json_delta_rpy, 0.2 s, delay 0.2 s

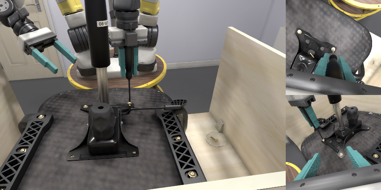R 434 -173 369, 47 68 -57, 82 -57 0, 74. L 495 43 349, 6 -4 -100, -23 97 -5, 27. Camera 1071 21 645, -82 10 -56, 13 99 -2

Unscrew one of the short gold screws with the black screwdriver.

{"left": {"position": {"x": 1.1, "y": -0.6, "z": 0.0}, "rotation": {"roll": -1.0, "pitch": 0.9, "yaw": 22.7}, "grip": 0.00}}
